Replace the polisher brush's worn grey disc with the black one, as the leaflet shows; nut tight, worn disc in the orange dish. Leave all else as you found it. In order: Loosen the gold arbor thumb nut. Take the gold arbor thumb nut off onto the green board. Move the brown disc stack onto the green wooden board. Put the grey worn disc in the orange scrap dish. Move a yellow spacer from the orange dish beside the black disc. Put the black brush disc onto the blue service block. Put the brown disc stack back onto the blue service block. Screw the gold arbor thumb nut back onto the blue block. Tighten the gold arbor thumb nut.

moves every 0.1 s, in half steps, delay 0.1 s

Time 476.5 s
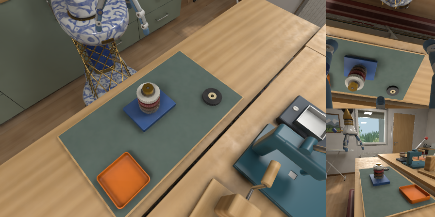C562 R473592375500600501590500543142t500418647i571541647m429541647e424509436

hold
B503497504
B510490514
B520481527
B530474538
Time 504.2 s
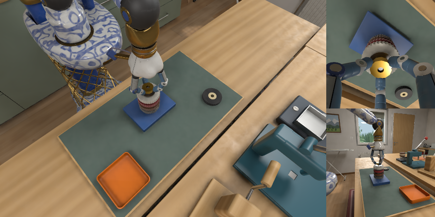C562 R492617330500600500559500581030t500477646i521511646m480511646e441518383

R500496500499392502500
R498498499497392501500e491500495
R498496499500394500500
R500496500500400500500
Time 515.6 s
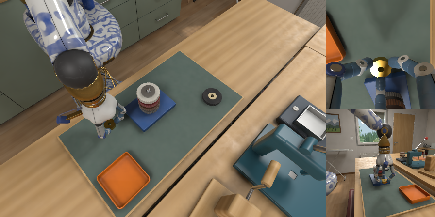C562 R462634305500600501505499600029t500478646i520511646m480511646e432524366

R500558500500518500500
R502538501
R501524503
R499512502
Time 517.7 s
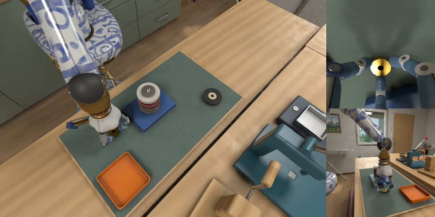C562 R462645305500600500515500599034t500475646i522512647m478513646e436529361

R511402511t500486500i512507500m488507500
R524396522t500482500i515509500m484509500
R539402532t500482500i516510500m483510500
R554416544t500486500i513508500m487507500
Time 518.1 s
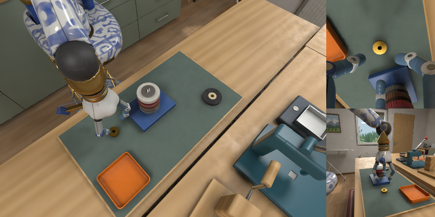C562 R465625308500600500515500599060t500461646i533519647m467519646e433521370

R565428554
R574444564m496502500
R576460565
R570476558
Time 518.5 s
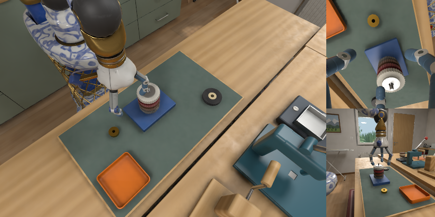C562 R478610319500600500515500599088t500447646i545526647m455526646e434517380

R560494550
R541516533
R522526517
R506518507
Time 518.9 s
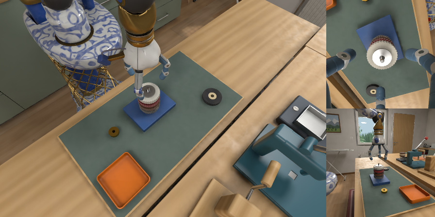C562 R491608329499600500515500599089t500447646i546526647m454526647e437517383

R501506503
hold
hold
R500522500
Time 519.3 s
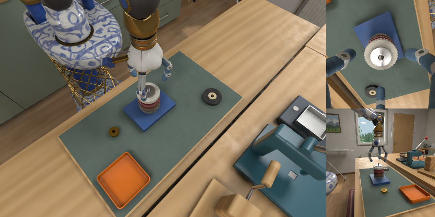C562 R492610330500600500515500599089t500447646i546526647m454526647e438517383

R500544500
R500560500
R500568500
R500570500
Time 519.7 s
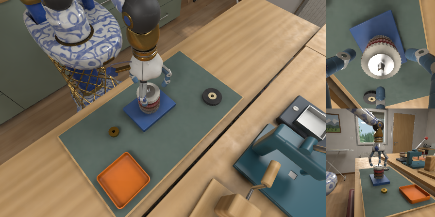C562 R492620330500600501515499599090t500447646i546526647m454526647e440519380

R500566500
R500552500e520514493
R497534501
R500516500
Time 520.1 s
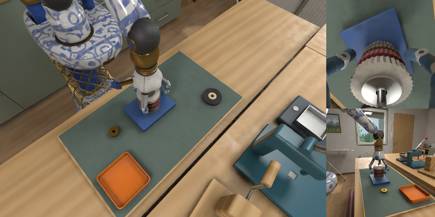C562 R492633330500600501515499599090t500447646i546526647m454526647e445523376

R498506499
R500500500
hold
Rt500504501i498499500m503499500
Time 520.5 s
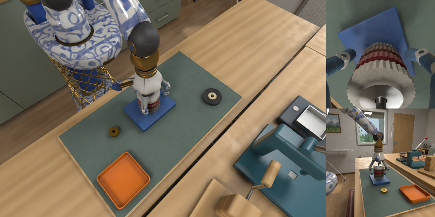C562 R492635330500600500515500599090t500447646i546526647m454526647e445523376

Rt500509501i493496500m507496500
R500498500t500504500i497499500m502499500
Rt500505499i493496499m507496499
Rt500502500i498499500m502499500
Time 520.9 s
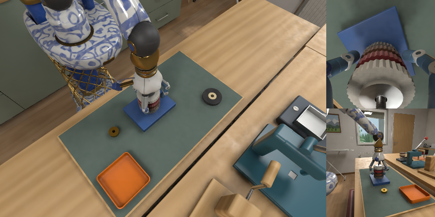C562 R492634330500600500515500599079t500453647i542524647m458524647e445523376

Rt500505500i496497500m504497500
Rt500503500i496497500m504497500
Rt500510498i486492497m514492497
Rt500517496i478488494m521488494
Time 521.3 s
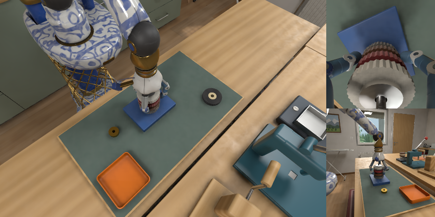C562 R492634330500600500515500599070t500457647i538522647m463521646e445523376

Rt500518495i477487493m522488493
R500496500
R500482500t500516496i480488494m521489494
R500464500t500514497i481488495m519489495
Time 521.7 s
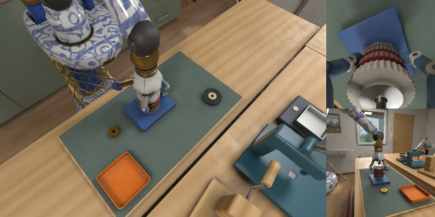C562 R492634330500600500515500599067t500459646i536521646m464521646e445523376

R498446499i482488495m518490495
R500436500t500513497i483489495
R500434500m517491496
R500434500
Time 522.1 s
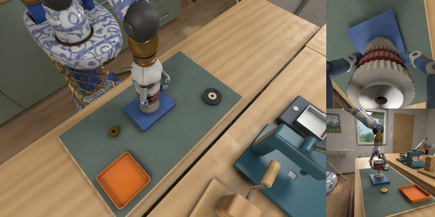C562 R492622330500600500515500599067t500459646i536521646m464521646e442520379

R500444500
R501458503i484489496
R506470507t500512498
R512478513
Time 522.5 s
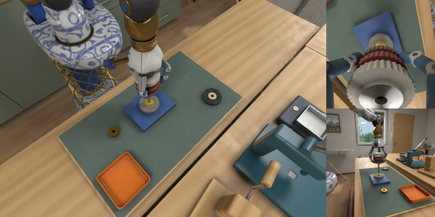C562 R492611330500600500515500599067t500459646i537521646m464521646e438517383

R521486523
R532492535
R544500548
R553506558
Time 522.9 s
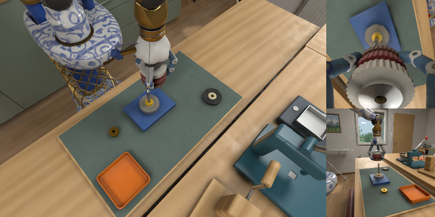C562 R497609336500600500515500599068t500458646i537520646m464520646e439517385

R556514562
R554522561
R552532556
R546538549
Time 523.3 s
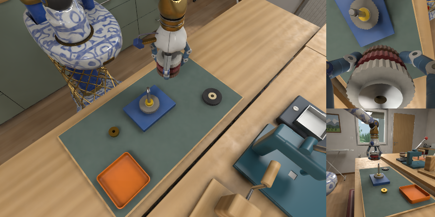C562 R511614351499600500515500599068t500458646i537520646m464520646e446519388

R535550539
R527560531
R521570523
R515580516
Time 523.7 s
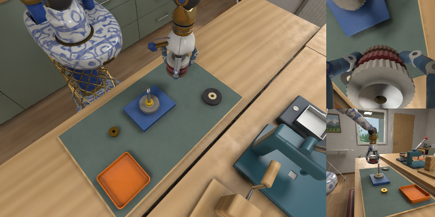C562 R517627358499600500515500599068t500458646i537520646m464520646e453523387

R507580509e534526496
R501572503t500514497i483491495m515490496
R500560500
R498548499
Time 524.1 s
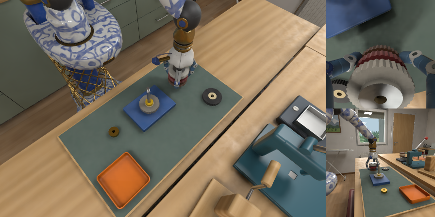C562 R518641359499600500515500599067t500458646i537521646m464520646e459528386

R500534500
R500524500
R500512500
hold
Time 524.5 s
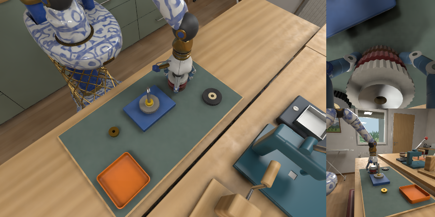C562 R518648359500600500515500599067t500458646i536521646m463520646e462531384

Ri484489496m517491496
hold
Rt500510498i488492497m513494497
Rt500503499i496497499m504498499
Rt500499500i500501500m499500500
Rt500499500i501501500m499500500
Rt500499500i501501500m499501500
Rt500498500i502501500m498501500
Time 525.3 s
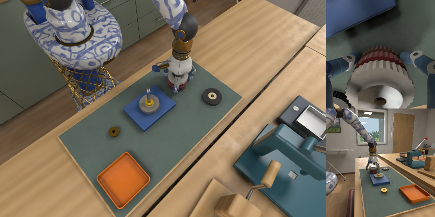C562 R518648359500600500515500599071t500456646i538522646m462521646e462531384

R500496500t500494500i505503500m495503500
R500476500t500492500i507504500m493505500
R500454500t500494500m495504500
R498436499
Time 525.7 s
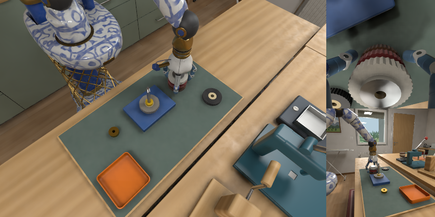C562 R518645359500600500515500599084t500449646i543525646m456524646e461531384

R498422499
R497414497
R494410493i500500501
R484416481
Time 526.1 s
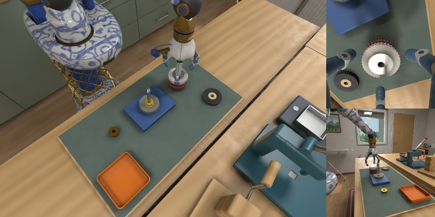C562 R517628359500600500515500599088t500448646i545526646m455525646e454524387

R471426468
R456440452
R446454439
R438470432
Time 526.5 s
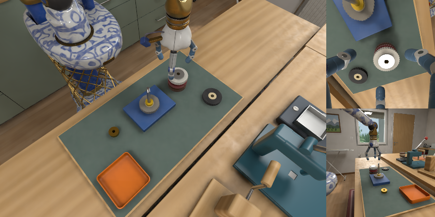C562 R510613350500600500515500599088t500448646i545526647m455526646e446519388

R433482428
R437490429
R443498436
R457506454
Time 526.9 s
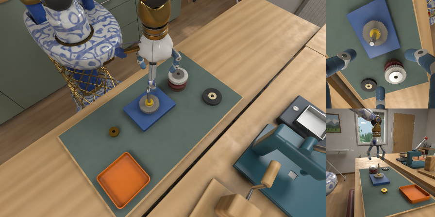C562 R497609335500600501515499599088t500448646i545526647m455526646e439517385

R473510471e500500496
R488508487
hold
R500500500
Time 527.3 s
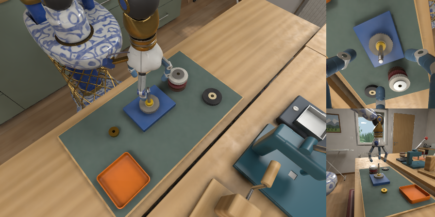C562 R492611330500600501515499599088t500448646i545526647m455526646e438517383

hold
R500502500
R500514500
R501530503
R501550503
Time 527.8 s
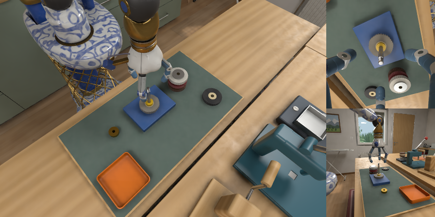C562 R492614330500600500515500599088t500448646i545526647m455526646e439518382

R500564500
R501574498
R500576500
R499572502
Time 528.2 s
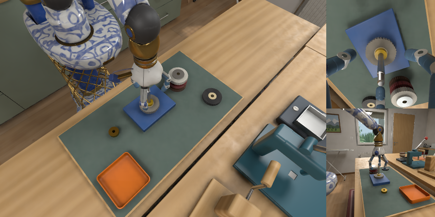C562 R492627330499600501515499599088t500448646i545526647m455526646e442521379

R499562502
R500546500
R500528500
R498514499
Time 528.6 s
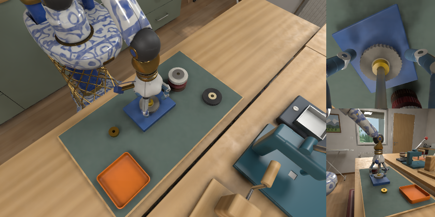C562 R492639330500600501515499599088t500448646i545526647m455526646e447525374

hold
R500500500
hold
Rt500503501i498499500m503499501
R500500500498504499500t500509501i493496500m508496501
R500500500498506499500t500512500i490494499m510494500
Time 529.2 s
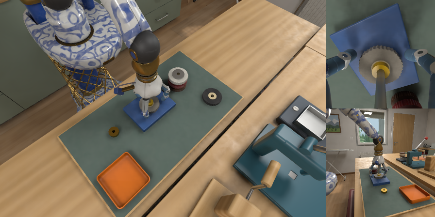C562 R492640330500600500516500599085t500450647i544525647m456525646e447526374

R500500500500504500500t500503499i496497499m504498499
Rt500509498i488493498m512493498
Rt500515496i481489495m520489495
Rt500519495i477487493m523487493
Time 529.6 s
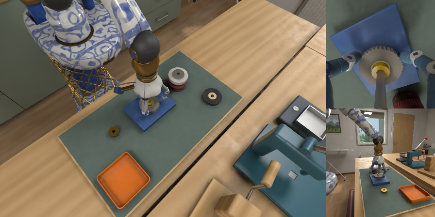C562 R492640330500600500518500598069t500457646i537521646m464521646e447525374

Rt500518496
R500496500
R500478500
R500456500
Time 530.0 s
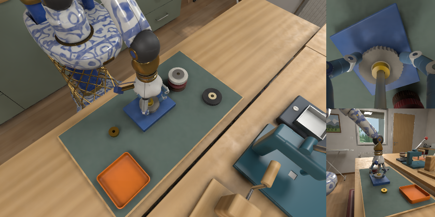C562 R492639330500600500518500598067t500459646i536521646m464521646e447525374

R500434500
R500420500
R500414500
R500416500
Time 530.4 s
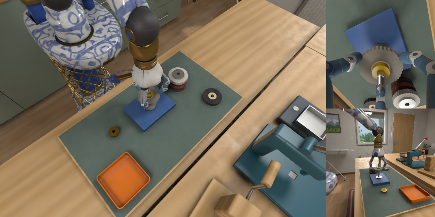C562 R492625330500600500518500598067t500459646i536521646m464521646e442521378

R498426499
R498436495
R496454482
R494474466
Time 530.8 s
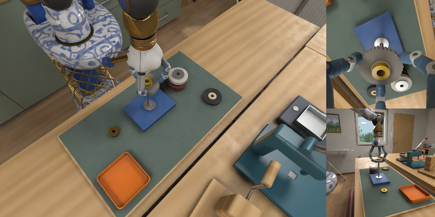C562 R492609329500600500518500598067t500459646i536521646m464521646e438517383

R488494442
R483510421e519526460
R479524407
R479534402
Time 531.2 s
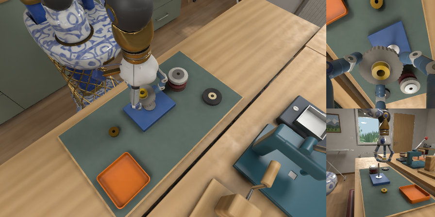C562 R488610313500600501518499598067t500459646i536521646m464521646e441522374

R477540397
R475542397
R477542397
R477542397
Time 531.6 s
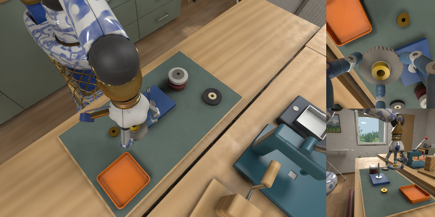C562 R484617294500600501518499598067t500459646i536521646m464521646e443531362

R478546398
R478550404
R480556416
R485558430
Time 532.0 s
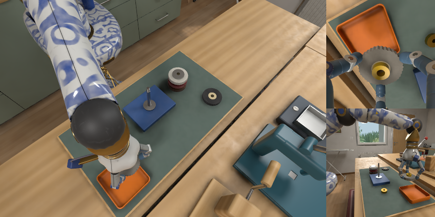C562 R479627273500600501518499598067t500459646i536521646m464521646e444549346

R492554454
R495544474
R499524491
hold
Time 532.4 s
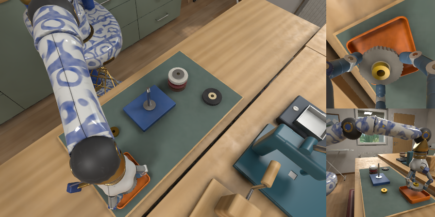C562 R477637265500600501518499598067t500459646i536521646m464521646e444565338

hold
R500500500
R500502500
R498510499
